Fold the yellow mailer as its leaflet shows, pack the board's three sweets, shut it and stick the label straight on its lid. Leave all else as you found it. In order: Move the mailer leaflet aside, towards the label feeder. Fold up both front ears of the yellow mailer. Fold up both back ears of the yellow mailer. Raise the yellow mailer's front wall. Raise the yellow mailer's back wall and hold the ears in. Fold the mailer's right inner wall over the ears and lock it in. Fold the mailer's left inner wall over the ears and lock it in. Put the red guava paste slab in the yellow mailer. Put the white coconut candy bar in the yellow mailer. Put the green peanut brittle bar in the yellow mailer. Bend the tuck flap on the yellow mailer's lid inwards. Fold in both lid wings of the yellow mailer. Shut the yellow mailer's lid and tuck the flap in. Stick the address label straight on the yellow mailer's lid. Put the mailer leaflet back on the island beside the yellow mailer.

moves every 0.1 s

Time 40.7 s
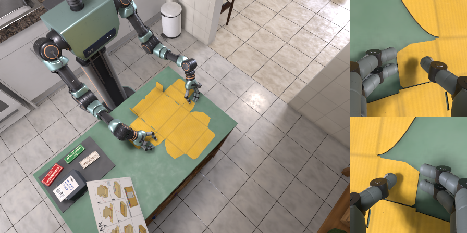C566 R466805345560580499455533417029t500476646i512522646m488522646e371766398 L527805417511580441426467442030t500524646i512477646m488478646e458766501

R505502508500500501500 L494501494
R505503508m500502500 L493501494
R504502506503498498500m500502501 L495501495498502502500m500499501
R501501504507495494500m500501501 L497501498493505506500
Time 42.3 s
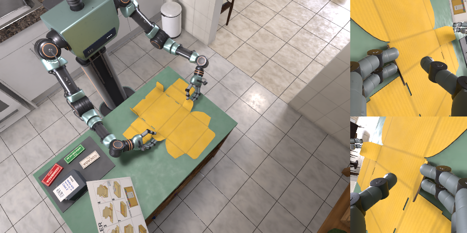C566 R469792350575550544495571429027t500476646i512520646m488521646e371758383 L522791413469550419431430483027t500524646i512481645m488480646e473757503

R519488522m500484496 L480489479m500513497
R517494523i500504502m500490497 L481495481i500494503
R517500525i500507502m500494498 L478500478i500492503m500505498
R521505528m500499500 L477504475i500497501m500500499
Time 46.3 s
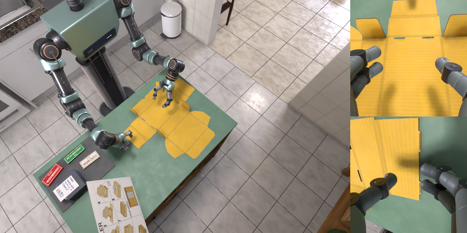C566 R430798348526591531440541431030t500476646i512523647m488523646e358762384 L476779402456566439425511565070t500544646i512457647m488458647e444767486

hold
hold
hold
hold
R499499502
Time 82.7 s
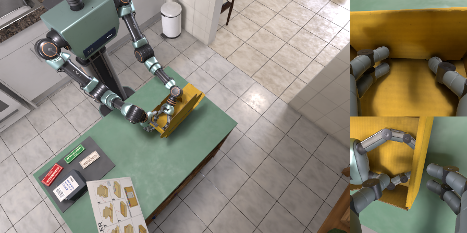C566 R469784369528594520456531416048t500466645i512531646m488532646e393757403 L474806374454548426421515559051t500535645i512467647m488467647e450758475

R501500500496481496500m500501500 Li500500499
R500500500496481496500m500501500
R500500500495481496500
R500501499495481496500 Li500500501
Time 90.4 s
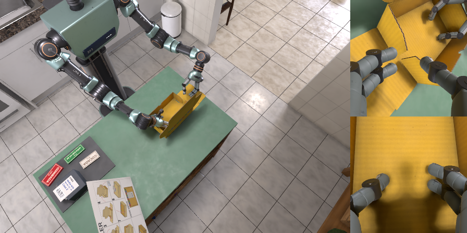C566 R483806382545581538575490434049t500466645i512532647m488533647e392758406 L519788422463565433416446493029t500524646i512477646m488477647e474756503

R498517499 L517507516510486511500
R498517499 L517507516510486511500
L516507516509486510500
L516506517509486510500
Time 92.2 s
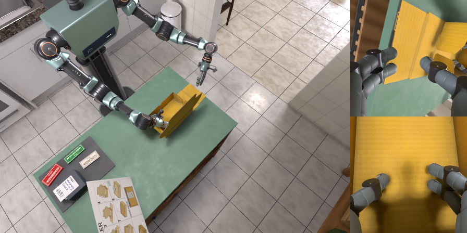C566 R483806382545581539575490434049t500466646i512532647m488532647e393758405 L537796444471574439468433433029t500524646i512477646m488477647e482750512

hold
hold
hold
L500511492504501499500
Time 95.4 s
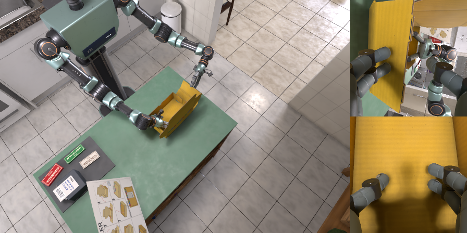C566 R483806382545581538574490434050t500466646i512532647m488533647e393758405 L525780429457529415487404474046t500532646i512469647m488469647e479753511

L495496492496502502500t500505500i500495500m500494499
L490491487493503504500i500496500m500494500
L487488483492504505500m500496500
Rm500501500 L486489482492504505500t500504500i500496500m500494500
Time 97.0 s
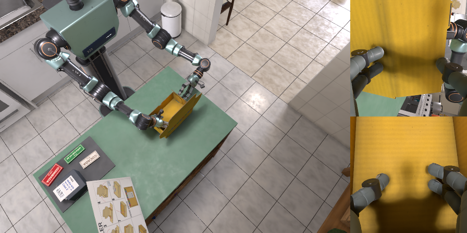C566 R483806382545581539574490434050t500466645i512532647m488534647e393757405 L510785415441535427468407481069t500545646i512460646m488458647e477751496

L497502495511498490500t500491499i500506500m500507499
L497503494512498490500t500481497i500513498m500515498
L497505494513498490500t500469494i500521496m500523496
Rm500500501 L497507494513498490500t500463490i500526494m500525494
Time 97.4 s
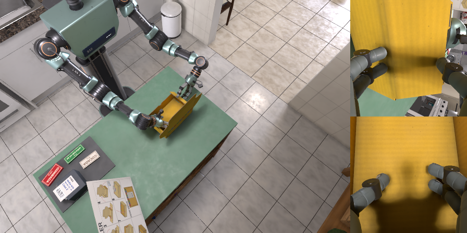C566 R483806382545581538574490434050t500466645i512532647m488534647e393757405 L508785414450555433455417466063t500545646i512466645m488465646e473755497

L497509494513498489500t500465492i500521496m500521496
Rm500499500 L496512493513497489500
L497517493514497488500m500516497
Rt500498501m500498500 L497521494515498489500t500463490i500518496m500517496
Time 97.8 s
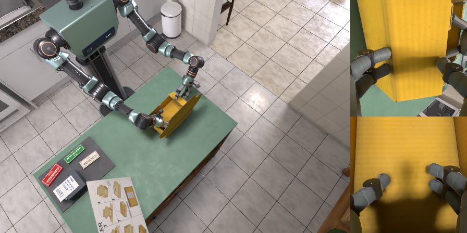C566 R483806382545581538574490434049t500467645i512532647m488535647e393758405 L507787412463574443443434451059t500546645i512471644m488471644e469757493

L498525495513498491500t500461490i500518496m500517497
Rm500497500 L499527496511498493500
L500529497509498495500
Rt500496502m500496500 L500526496506499497500
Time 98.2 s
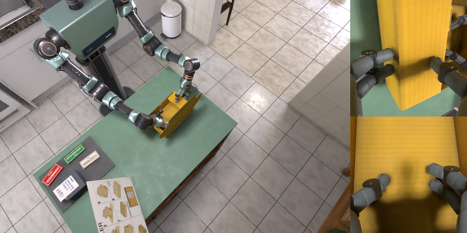C566 R483806382545581538574490434049t500467645i512532647m488534647e393758405 L508794413475586455438450440029t500524642i512479642m488478643e464759488

L500522495504500498500t500464488i500520496m500519496
Rm500497500 L500515497503500498500t500485496i500519496m500519495
L499515497503499498500t500490498m500517496
L499516496503499499500t500488496i500512498m500512498
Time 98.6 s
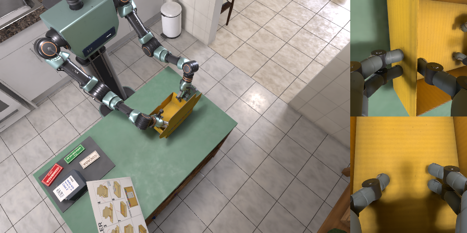C566 R483806382545581538574490434049t500467645i512532647m488533647e393757405 L509797413480589459436456437012t500516641i512487642m488487642e462759487

L498518496503499499500t500488496i500509499m500509499
L498520496504499499500t500485494i500510498m500509498
Rt500496502 L499521497504499499500t500483493i500511497m500510497
Rm500498499 L500519498t500482492i500512496m500512496
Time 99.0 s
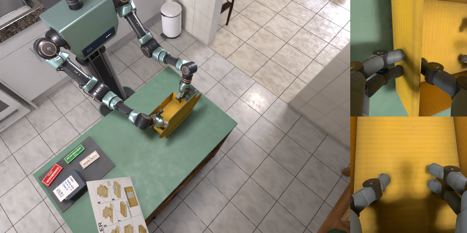C566 R483806382545581538574490434048t500467645i512532647m488533647e393757405 L509798413484591462435461435011t500516641i512488642m488488642e461759485

Rt500495502 L500517498502500501500t500481491i500512496
L500516499502500502500t500480491i500512496
Rm500501500 L500515499503500502500
Lt500479490i500512496m500511496
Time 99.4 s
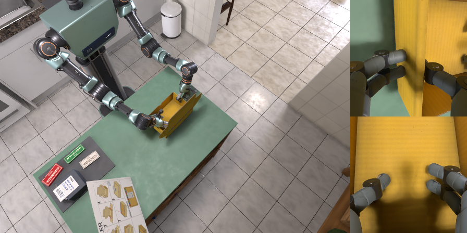C566 R483806382545581539574490434047t500467645i512532647m488531646e393757405 L510799414484592464434463434009t500516641i512490641m488490641e461759485

Rt500494502m500502501 L499515499502499502500t500476489i500514496m500514496
L499514499
Rm500502501 L499513499
Rt500493502
Rm500503501
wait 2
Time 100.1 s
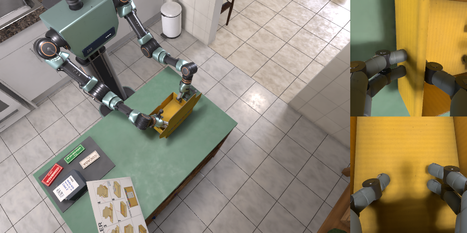C566 R483806382545581538574490434048t500467646i512532647m488532647e393757405 L510799414484592465435463434008t500516642i512491642m488491642e461759485

R498502498498501500500t500493501m500503500
R497488497 L498513499
R502483501501501496500 L495508496
R507484507505500492500t500501500m500499500 L491504493
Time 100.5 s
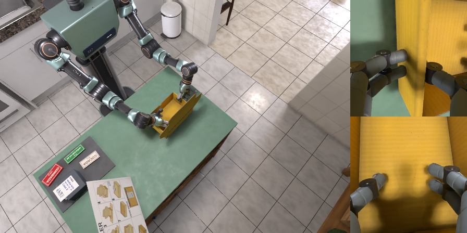C566 R484802383547579539573489433056t500460647i512532647m488535647e392759406 L509799413483592466435463433007t500515642i512491642m488491642e460759485

R507492511507499490500t500505499 L488503491
R506494510508499490500 L487504491500499501500
R504498511508499490500 L486504492i500514494m500514494
R504500510508499490500 L486504492
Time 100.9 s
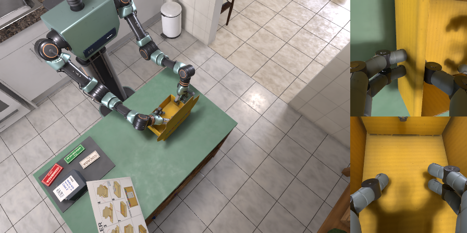C566 R487800387557567547572487432051t500465646i512532647m488533647e389761406 L505799409484593466435464433007t500515642i512491642m488491642e457759482

R504503510508499490500t500501500 L487504492499499502500
R506506510508499491500 L488504492
R507509512508499491500 L489504493500499501500
R507509512507500491500 L491504495500499501500
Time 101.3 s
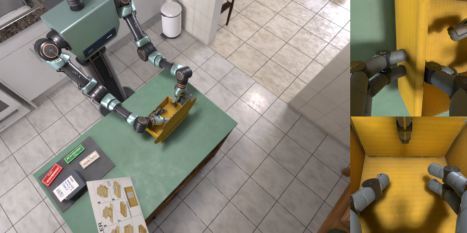C566 R490802392564554555571485432050t500466646i512532647m488533647e388761406 L502799406484593466436464432007t500515642i512491642m488491642e454759480

R504506509505500494500 L493504497
hold
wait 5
R499500501
hold
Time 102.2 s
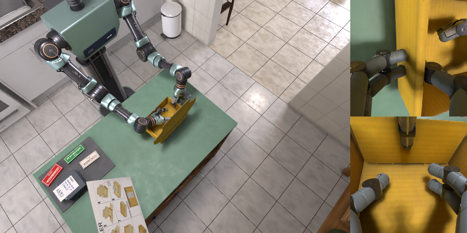C566 R490803393566550557571484431050t500466646i512532647m488533647e388761406 L501799406484592465436464432007t500515642i512491642m488491642e453760479

hold
hold
R505505507
R510510514 Lt500478489
R512509516 L496504499502499500500t500480490i500513495m500513495
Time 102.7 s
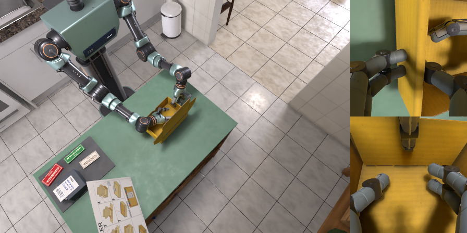C566 R492805396566550557571484431050t500466646i512532647m488533647e389761407 L501799406484593466436464432007t500515642i512491642m488491642e453760479

R511505514 L495504498504499498500t500479489i500514494m500513494
R509501511 L495505498503499498500
R506500509 L496506499t500476488i500517493m500517493
R505500507
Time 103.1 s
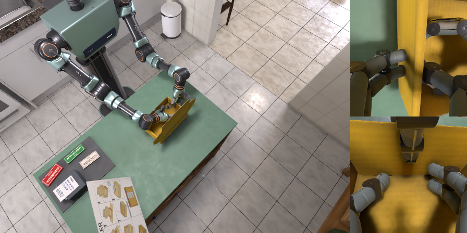C566 R496806400566550556571485431049t500467645i512532646m488533647e392759409 L501799405488594469435469430006t500513642i512491642m488490642e451759477

R505500507t500499500i500501500
R505500507
hold
R504500507i500501501
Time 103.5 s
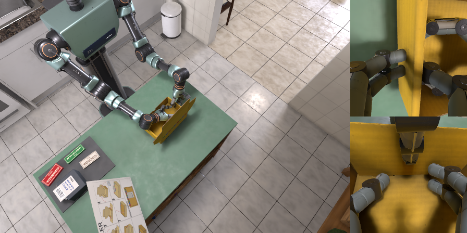C566 R496806400566550556571485431049t500466645i512532646m488533647e392759409 L501799405488594469435469430005t500512642i512490642m488490643e451759477

hold
Ri500502502
Rt500498501 Li500519492m500518492
hold
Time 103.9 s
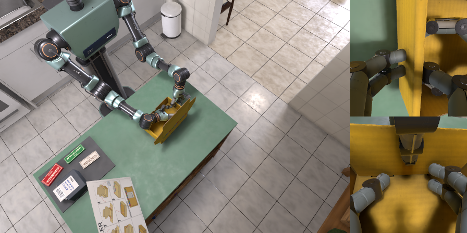C566 R497806401566550556571484431049t500467645i512533646m488533647e393759409 L501799406488594469436469430005t500512642i512490642m488491643e451759477

hold
L496508498
L496511498
Rt500497500 L496513498t500478488i500517494m500516494
L496515498
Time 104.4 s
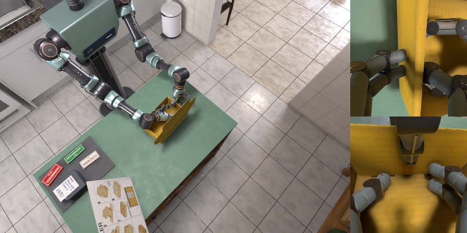C566 R497806401566550556570484431049t500467646i512534647m488533647e393759409 L501799406488594469436469430004t500512642i512491642m488491642e451759478

R502500505t500496500i500500501
R502501504
R501505504t500496500
R501508504
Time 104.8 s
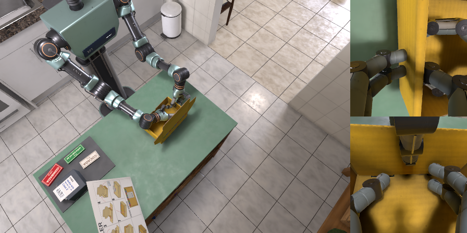C566 R497806401566550556570484431049t500467645i512533647m488533647e393759409 L501799406489594469436469430004t500512642i512491642m488491642e452759478

R500509504t500496501
hold
Rt500495501
hold
Lt500483491i500512496m500512496
L496513499t500494498i500504499m500504499
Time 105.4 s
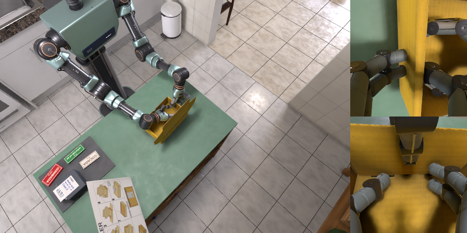C566 R497806401566549557570485431049t500467645i512533647m488533647e393758408 L501799406489594469435469430004t500513642i512491642m488491642e452759477

Rt500494501 L497510499t500501500i500499500m500499500
L497508499t500502500i500498500m500498500
L498499499t500500499i500500501m500499500
L498485500t500501500i500499500m500499500
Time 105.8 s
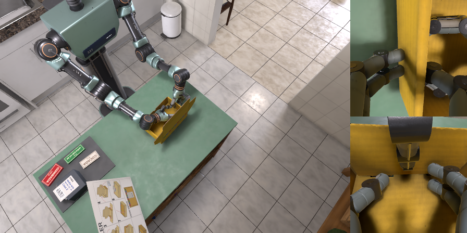C566 R497806400566549557571485431050t500466645i512532647m488533647e393759408 L500800406487594470436468430009t500514642i512487643m488488643e452759478

L499472500t500507501i500493501m500493501
L501461501t500517503i500481502m500481503
Ri500502500 L502459502499501500500t500517503i500477503m500477503
L502471502499507498500t500513502i500484502m500484502
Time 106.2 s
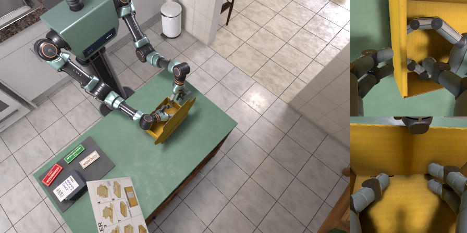C566 R497806401566549557571485431050t500466645i512533647m488533647e393759408 L500786406487594469435468431043t500529645i512469646m488470646e453757476

L501489501498515497500i500494501m500494501
L501499500497519496500t500503500
Rt500494501 L501501500497519495500
L501501500497519495500t500501500
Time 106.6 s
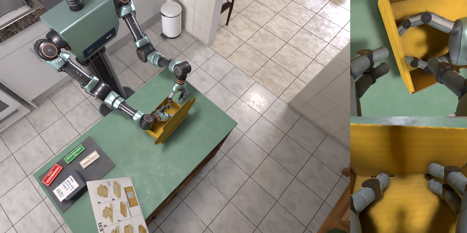C566 R497806401566549557571485431050t500466645i512533647m488533647e393758408 L500785406485594469418471451049t500533645i512467646m488467646e454756475

L500500500497519495500
L501500500497519495500
L501500500496519495500
L501500500496519495500
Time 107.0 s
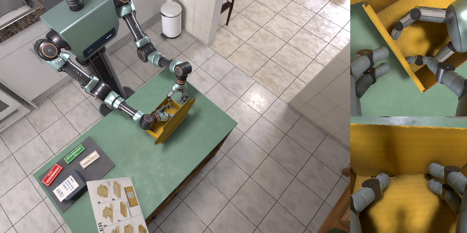C566 R497806401566549557571485431050t500466645i512533647m488533647e393758408 L500785405483594469406475477049t500533645i512467646m488467646e455756475

L501500500497519495500
Rt500493501 L501500500497519495500
L500500500496519495500
L500500501496519495500
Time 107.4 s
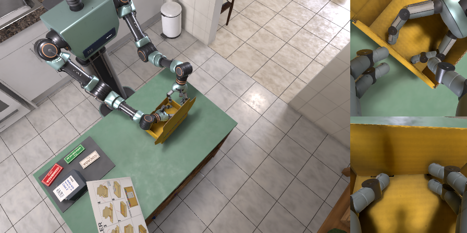C566 R497806401566549557571485431050t500466645i512533646m488533647e393758408 L500785405482593469402482505049t500533645i512467646m488467646e456755475

L500500501496519495500
L501500500496519495500
L501500500496518496500
Rt500493502 L501500500496519496500
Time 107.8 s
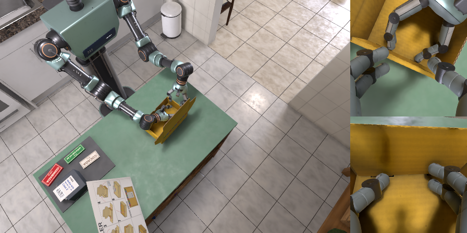C566 R497806401566549557571485431050t500466645i512533646m488533647e393758408 L500785405480593469406490531049t500533645i512467646m488467646e457755475

L501500501496519495500
L501500500496519495500
L500500500496519495500
L500499500496518495500
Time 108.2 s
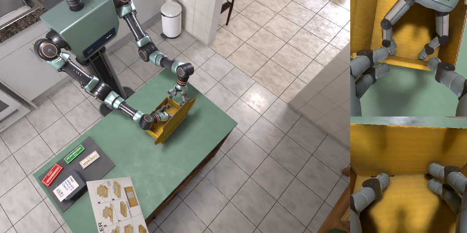C566 R497806401566549557571485431050t500466646i512533647m488533647e393758408 L500785404478593470417499556049t500533645i512467646m488467646e458754474

L500499500495519495500
Rt500492501 L501500500495519495500
L501500501496518496500
L501500501497511497500
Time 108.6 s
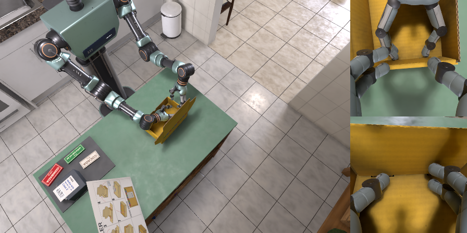C566 R497806401566549557571485431050t500466645i512533647m488533647e393758408 L500784404476592470434507575049t500533645i512467646m488467646e459753474

L501500501499504499500
hold
hold
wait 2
L500500502
